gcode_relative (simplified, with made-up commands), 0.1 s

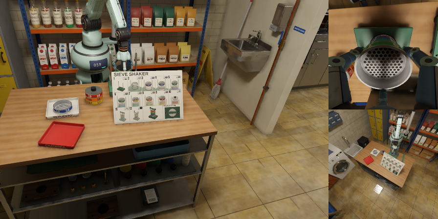R 451 42 153, -1 0 -100, 75 66 -1, 99, tips 0 -57 147, 50 28 147, -50 29 147. Base. Camera 1791 -581 879, -66 49 -57, 55 83 8

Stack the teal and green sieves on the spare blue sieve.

G91 G1 X-1.0 Y-0.1 Z10.0 A0.0 B0.0 C0.0 S84.0
